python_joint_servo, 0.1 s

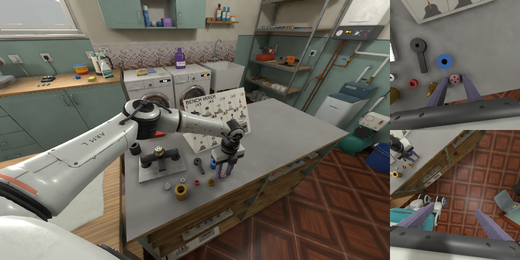R joints 10 132 23 109 -39 102 -150, 290 -332 431, 0 0 -100, 0 -100 0, 128. L joints 86 8 -110 64 -84 70 -82, 533 45 15, 0 0 -100, 67 -74 0, 45. Torso joints 377. Base. Head 22 38. Camera 150 33 559, 73 30 -61, 38 -93 0
right.servo_j([0.169, 2.300, 0.402, 1.906, -0.673, 1.774, -2.615])
right.gripper.move(0.128)
left.servo_j([1.503, 0.144, -1.913, 1.121, -1.473, 1.228, -1.433])
left.gripper.move(0.045)
torso.move(0.377)
base.move(0.000, 0.000, 0.000)
head.move(0.389, 0.662)

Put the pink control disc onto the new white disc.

left.gripper.move(0.028)
head.move(0.387, 0.662)
